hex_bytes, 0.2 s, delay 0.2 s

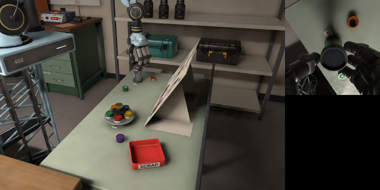R -32 439 1161, 0 100 -1, 68 0 -73, 54, tips 0 -37 176, 30 32 177, 0 40 178, -30 32 178. Camera 553, 0 49 87, 100 1 0

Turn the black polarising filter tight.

80A807807800813CA8BE680084B7F88007DD8018007DF7FF8007D9801
